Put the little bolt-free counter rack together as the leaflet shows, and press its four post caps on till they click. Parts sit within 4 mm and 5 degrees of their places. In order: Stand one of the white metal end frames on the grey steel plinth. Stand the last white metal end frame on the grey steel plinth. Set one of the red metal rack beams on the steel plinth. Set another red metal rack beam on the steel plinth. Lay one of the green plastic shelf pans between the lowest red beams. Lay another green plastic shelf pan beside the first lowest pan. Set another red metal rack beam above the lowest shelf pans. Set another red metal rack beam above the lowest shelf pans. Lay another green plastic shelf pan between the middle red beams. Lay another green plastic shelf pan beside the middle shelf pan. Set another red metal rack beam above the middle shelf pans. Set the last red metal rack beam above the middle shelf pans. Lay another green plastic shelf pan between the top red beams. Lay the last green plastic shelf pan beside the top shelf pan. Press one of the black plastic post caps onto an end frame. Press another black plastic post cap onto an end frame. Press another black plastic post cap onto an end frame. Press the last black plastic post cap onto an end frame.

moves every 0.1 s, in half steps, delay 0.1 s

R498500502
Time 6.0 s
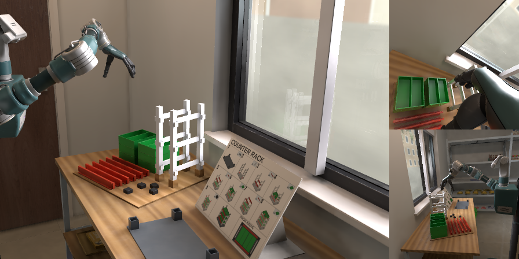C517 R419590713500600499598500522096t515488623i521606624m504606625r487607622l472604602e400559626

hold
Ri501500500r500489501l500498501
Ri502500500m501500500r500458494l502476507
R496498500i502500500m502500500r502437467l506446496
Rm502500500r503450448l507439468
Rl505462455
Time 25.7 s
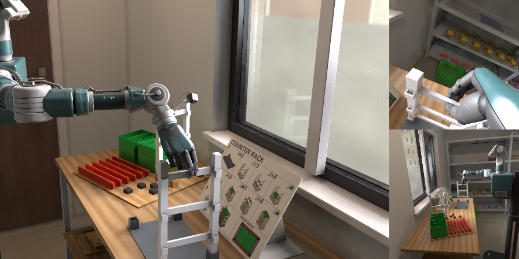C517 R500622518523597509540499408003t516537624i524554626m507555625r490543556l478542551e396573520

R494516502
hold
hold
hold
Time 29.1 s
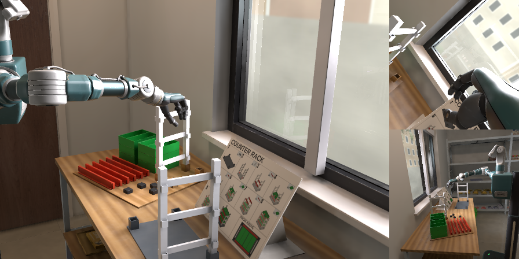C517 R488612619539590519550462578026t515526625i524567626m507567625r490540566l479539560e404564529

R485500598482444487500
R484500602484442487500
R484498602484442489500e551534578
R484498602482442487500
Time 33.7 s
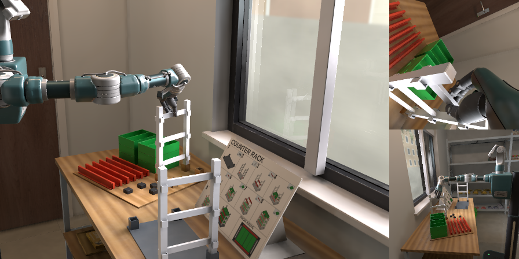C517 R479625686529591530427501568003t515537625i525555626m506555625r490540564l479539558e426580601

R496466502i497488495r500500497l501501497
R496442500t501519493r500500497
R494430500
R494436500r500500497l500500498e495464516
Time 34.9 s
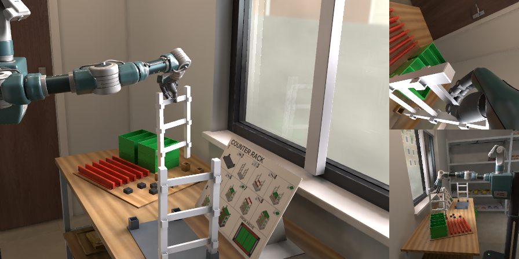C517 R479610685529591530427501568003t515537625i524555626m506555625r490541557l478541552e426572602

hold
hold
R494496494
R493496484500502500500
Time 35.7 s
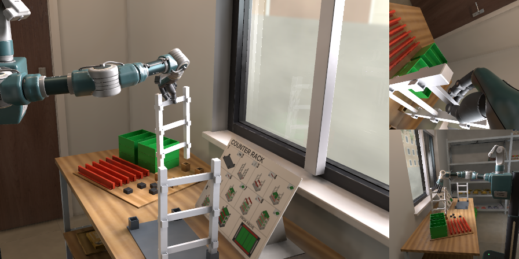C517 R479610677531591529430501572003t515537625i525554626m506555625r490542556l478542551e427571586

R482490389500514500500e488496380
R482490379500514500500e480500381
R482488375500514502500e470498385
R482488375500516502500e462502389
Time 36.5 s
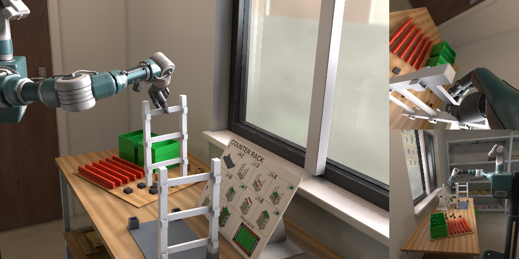C517 R474607629536590523446501584003t515537625i525554626m506555625r490542556l478542551e415571542

R484490377500516500500e439506424
R482492379500514500500e434508430
R484496391500514500500e444512444
R487504405500512500500e450512454
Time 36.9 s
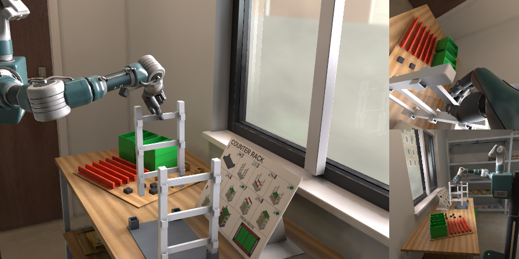C517 R471606603538590519456500590003t515537625i524554626m506555625r490542556l478542551e402572525

R489514426498510502500e459508467
R490520444500508502500
R493522466500504500500
R495522480
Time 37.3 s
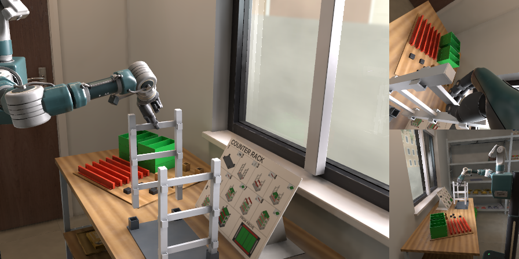C517 R469609585539591516463499593003t515537625i524554626m506555625r490542556l478542551e393575517

R496518494
R496512500498502500500
R496504502
R496498500
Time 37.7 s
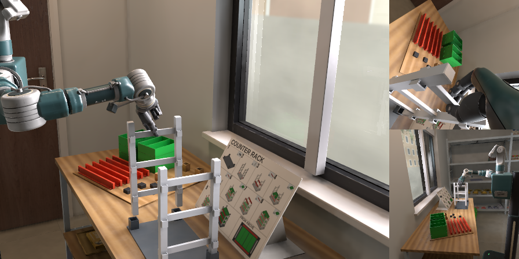C517 R469613583539591516464499593003t515537625i524554626m506555625r490542556l478542551e391576516

hold
hold
hold
hold
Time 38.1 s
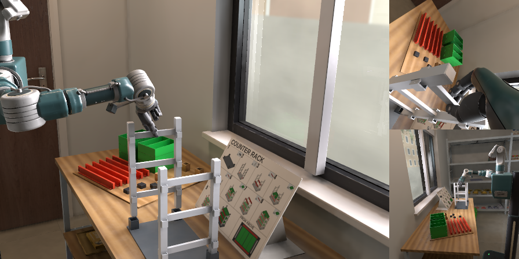C517 R469613582539591515464500593003t515537625i524554626m506555625r490542556l478542551e391576516

R498496504
hold
R498496502
hold
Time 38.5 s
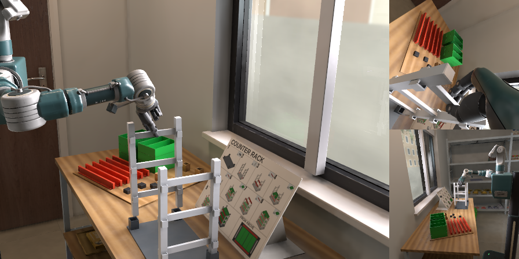C517 R469613583539591515464500593003t515537625i524554626m506555625r490542556l478542551e391576516

hold
hold
hold
hold
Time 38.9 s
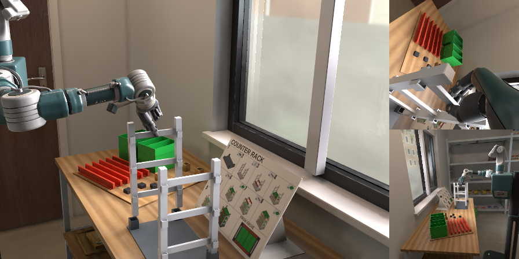C517 R469613582539591515464500593003t515537625i524554626m506555625r490542556l478542551e391576516

hold
R496498502500498500500
R496502502500496500500t501519493
R496504500500496502500
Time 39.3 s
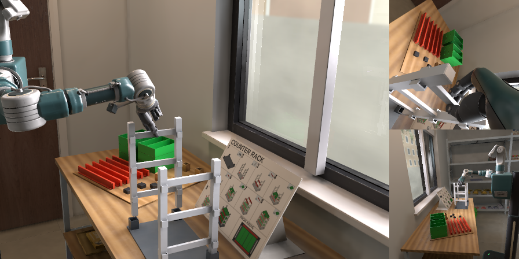C517 R469614582539591515464500593003t515537625i524554626m506555625r490542556l478542551e391576516

R496504500500496502500
R496504502500496502500
R496504502500496500500
R496504502
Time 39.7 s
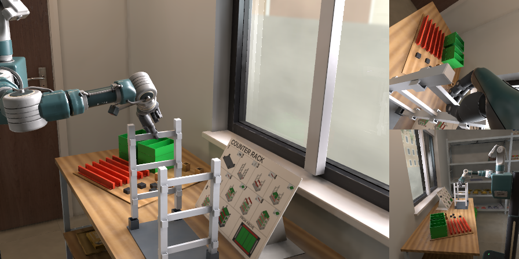C517 R469615582537591517461499592003t514537625i524554626m506555625r490542556l478542551e392577516

R496504500
R496506502
R498506502
R496508502
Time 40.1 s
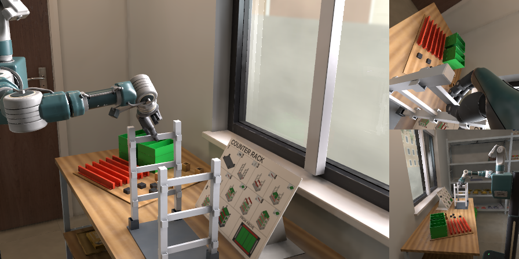C517 R469617582537591517460499592003t514537625i524554626m506555625r490542556l478542551e392577516

R496510500
R496510500
hold
hold
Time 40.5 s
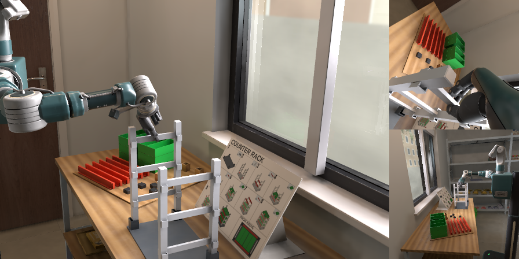C517 R469617583538591518460499592003t513537625i523554626m506555625r490542556l478542551e392577516

R496502500
R496496502
R496490502500500500500
R496484504500500498500
R496480504
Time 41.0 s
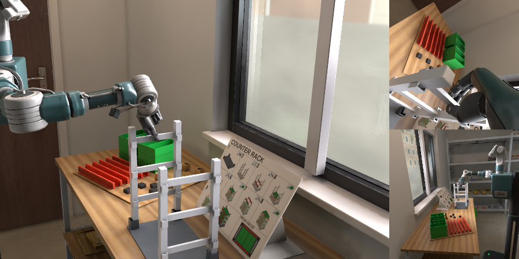C517 R469617582537591517460499592003t514537625i523554626m506555625r490542556l478542551e392577516

R496482504
hold
hold
hold
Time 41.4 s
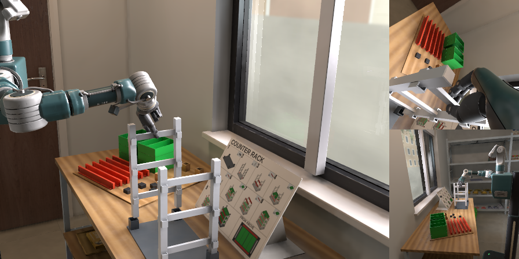C517 R469615583538591517460499592003t514537625i523554626m506555625r490542556l478542551e392577516

hold
Rt503519493
hold
hold
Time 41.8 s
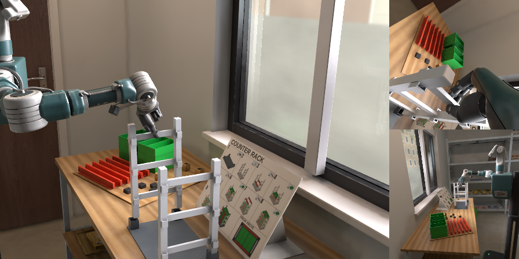C517 R469615583538591517460499592003t514537625i524554626m506555625r490542556l478542551e392577516

R496498502500502500500
R496500502
R496502500500504500500
R496502500
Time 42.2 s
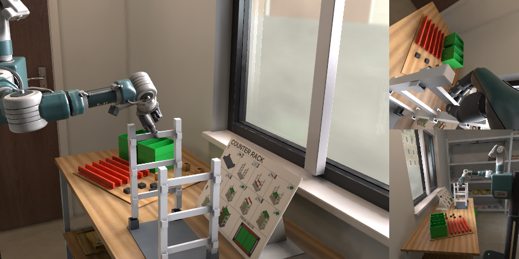C517 R469615583538591517461499592003t514537625i524554626m506555625r490542556l478542551e392577516

R496502502500504502500
R496500502
R496502502
R496504502
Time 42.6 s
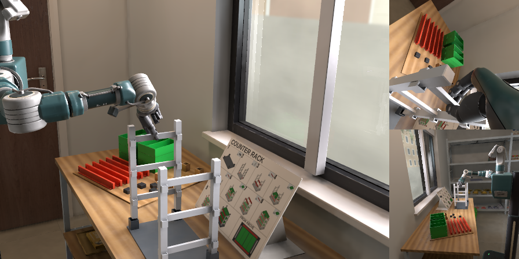C517 R469616582537591516464498593003t514537625i524554626m506555625r490542556l478542551e392577516

R496504502
R496506502
R496506502
R496506500
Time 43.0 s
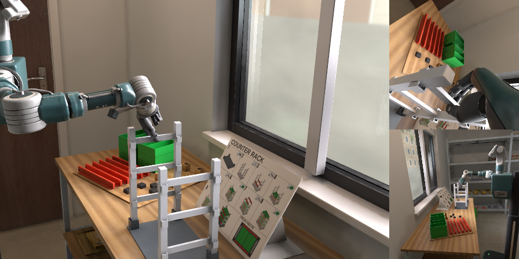C517 R469618583537591516464498593003t514537625i524554626m506555625r490542556l478542551e391578516

R496502500
hold
hold
R496508502
R496522502
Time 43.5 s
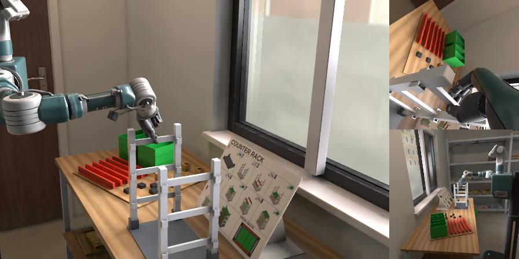C517 R469619582537591516464498593003t514537625i524554626m506555625r490542556l478542551e391578516

R496530502e500502502
R496526502
R496512502
hold
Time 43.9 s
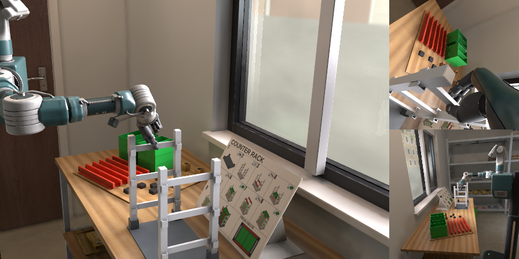C517 R469625582537591516463499593003t514537625i524554626m506555625r490542556l478542551e391579515

hold
R498502502t502514495i498492497m500494497
Rt501505499i500497499m500498499
Rt500499500i500501500m500501500
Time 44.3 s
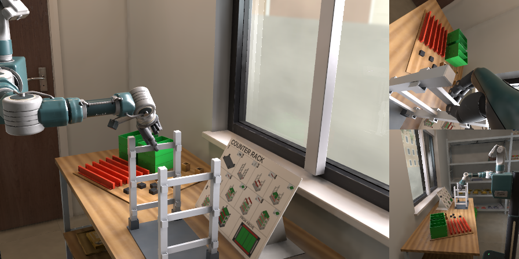C517 R469626582538591516464498593003t514536625i523554626m506555625r490542556l478542551e391579515

R498498502t500499500i500501500m500501500
R498478502t500499500i499502500m500502500
R496454502t500501500i499500500m499500500
R494440506498498500500t500498500i500503500m500503500
R490446512498494500500t501495499i500508499m500507500r500500503l500498502
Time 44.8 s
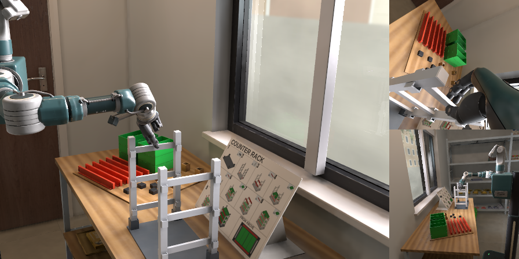C517 R469621582538591516464498593008t514534625i523556626m506557625r490542556l478542551e391578516

R479474525496484500500m501506500r500499504l501497503
R467510541494474502500r500497504l500499504
R452538560490462502500t500499500r500499505l500500503e525502519
R439554576488452502500i501500500r500499504l500500502e535504527
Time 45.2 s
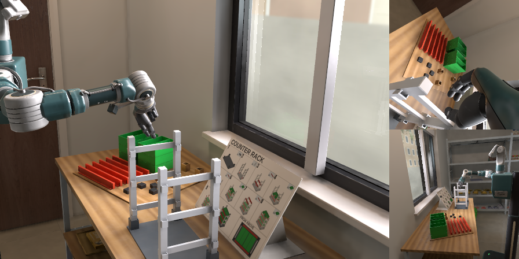C517 R465616587536592518454501589019t515530624i523563625m506563625r490541560l479539554e393577517

R433562584486446502500r500500504l500500502e541506533
R431564588486444504500e551512544
R429564588486442504500r500500502l501500502e554512554
R429564590486442504500e558514560
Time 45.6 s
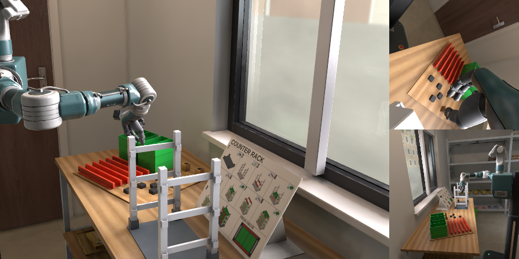C517 R452628603527594521425507566019t515530624i524563625m506563625r490540565l478540557e402578524

R429564588486442502500l500500502e560518572
R429564590486444502500l500500502e561520584
R429566590484444501500e561518596
R429564590484444503500
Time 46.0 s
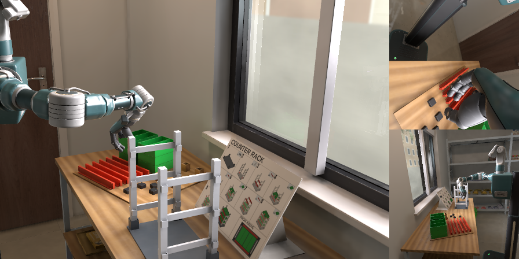C517 R437642621517597520405511528019t515530624i524563625m506563625r490540566l478539559e414581539

R429564590486442504500
R429564590486442504500
R429564590486444502500e531534635
R429564590486444502500e519532643
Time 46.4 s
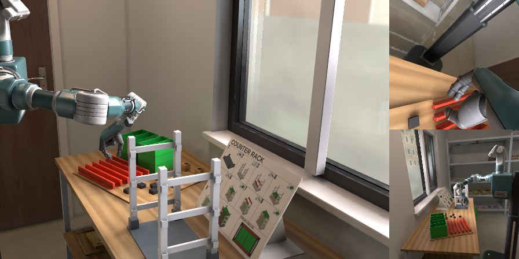C517 R422656639507599514401509485019t515530624i524563625m506563625r490540566l479539560e425587564

R429564590486444502500e505536650
R429564590486444502500e489540654
R435558580488450502500e477538641
R446548568490456502500e468544615
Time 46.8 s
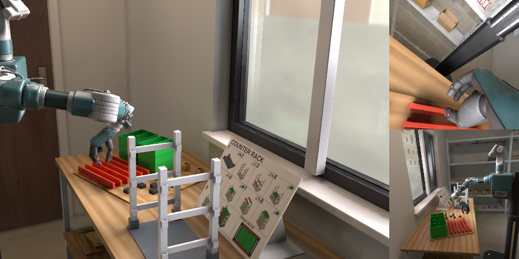C517 R405671659501600504418503443019t515530624i524563625m506563625r490540566l479539560e424597602

R460534549492468502500e467548577
R473522531496480500500e472546547
R488510514
R494504504500498500500
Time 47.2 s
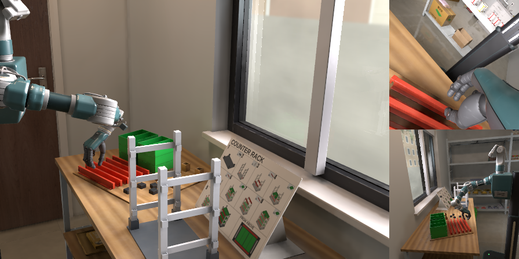C517 R398678668500600500431499428019t515530624i524563625m506563625r490540566l479539560e419604613

hold
hold
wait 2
R500500498
hold
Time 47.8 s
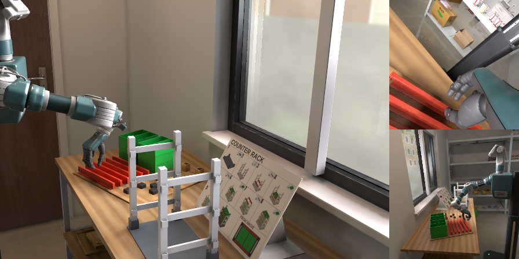C517 R398678668499600500432499427019t515530624i524563625m506563625r490540566l479539560e419605614

hold
hold
R498514500e494520498
R496528500e488538498
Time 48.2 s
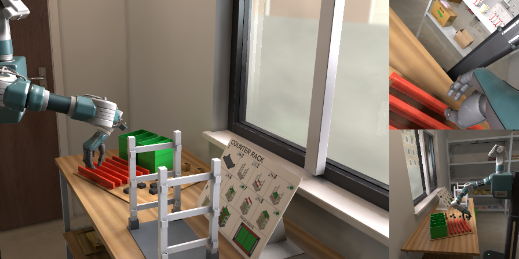C517 R398678668500600500432499427019t515530624i524563625m506563625r490540566l479539560e418606614

R496538498e482550497
R498540500e480548497
R498538500e482540499
R496530500500498498500e486530502
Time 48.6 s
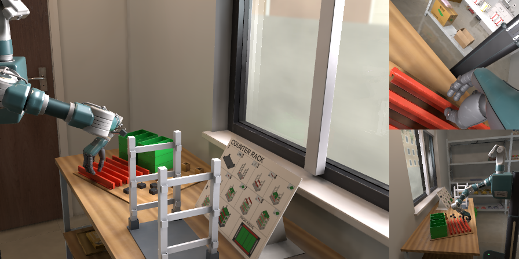C517 R398685668499600500432499427019t515530624i524563625m506564625r490540566l479539560e416614613

R498516500
hold
hold
Rt500503500i500498500m500497500
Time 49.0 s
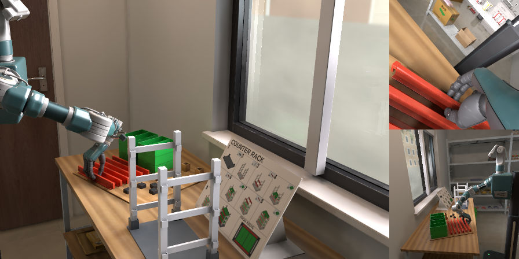C517 R398689668500600500432500426019t515530624i524563625m506563625r490540566l479539560e414618613

Rt500505500i500496500m500495500
R498500500t500505500i500496500m500495500
Rt500505500i500495500m500495500
Rt500505500i500495500m500499500
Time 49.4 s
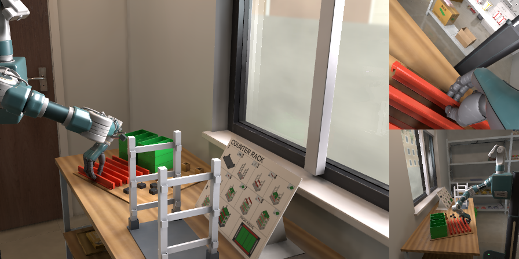C517 R398689668500600500432500426009t515535624i524559625m506559626r490540566l479539560e414618613

Rt500503500i500495500
Rt501504499i499499500m500497499
Rt501509497i498497498m499494498r500501498l500500498
Rt502515494i498493497m499492497r500500497
Rt502516494r500500497l501500497
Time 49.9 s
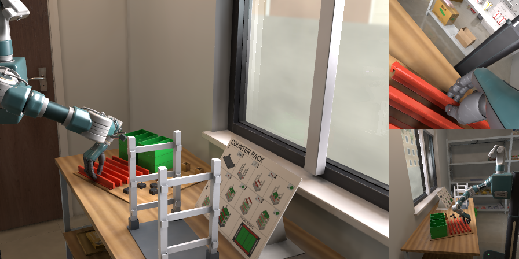C517 R398689668500600500432500426006t515536625i523558625m506557625r490540565l478539559e414618613

R498496500t502516494i499492497m500492496r500500497
R498474500r500500497l501501498e500500494
R498450500r500500497l501500498
R498440500r500500497l500500498
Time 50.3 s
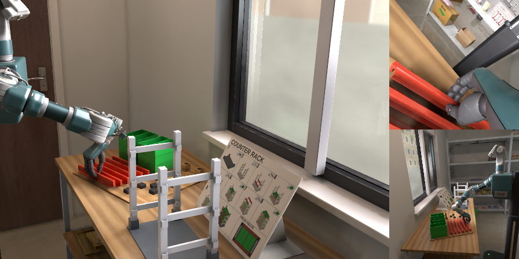C517 R398686668500600500432500426005t515537624i524557625m507557625r490540561l479540556e414618612

R498444500
R498464500r500501497l500500498
R498486500
Rl500501498
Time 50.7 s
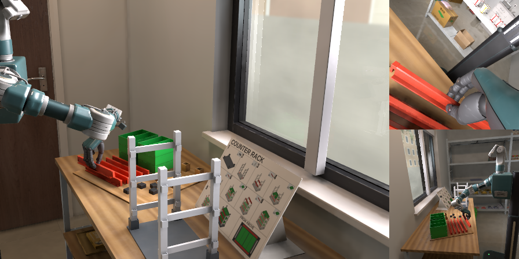C517 R398677668500600500432500426005t515537624i524557625m507557625r491541558l479540553e416614611

hold
Rr499501499l500501499
hold
R502494496500504500500e506490494
R508482488500512500500r500502499l500501499e517476483
R519464473500524500500e527466459
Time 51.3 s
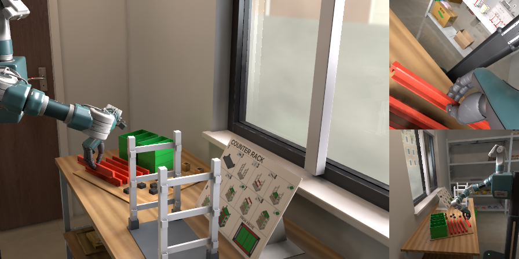C517 R398677668500600500432500427005t515537624i524557625m507557625r490542556l478541552e416614611

R529448459500536500500e530466433
R540432445502548500500
R546422438502556500500
R548416434500558500500
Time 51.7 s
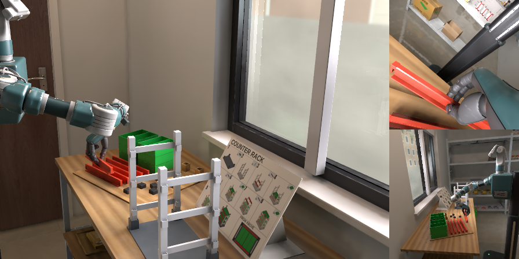C517 R405665659500600501413501450005t515537624i524557625m507557625r490543556l478542551e424605592

R548414434500560500500
R548414436500560500500e502458394
R548416436500560502500e494456396
R548414436500560502500e487456402
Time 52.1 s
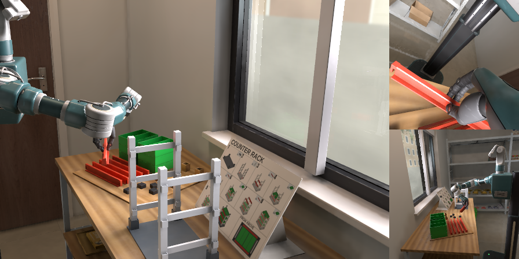C517 R415649646501600501401501486005t515537624i524557625m507557625r490543556l478542551e425600574

R548416436500560500500
R546414436500558500500
R546414436502558500500
R548418436502560500500
